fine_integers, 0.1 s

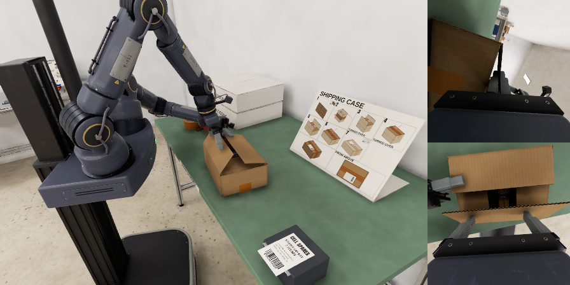R 421 3 170, 16 3 -99, 16 -99 0, 110. L 494 107 119, 30 -95 -3, 23 4 97, 3. Base. Camera 356 -847 621, 6 88 -48, 99 -11 -9
42099,311,16997,-31073,-2538,-2541,11000,49446,10650,11864,15478,4260,526,261,0,0,0

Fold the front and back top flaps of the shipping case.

44321,668,14587,-31052,-2508,-2663,11000,49373,10618,11847,15454,4105,532,10,4,2,3
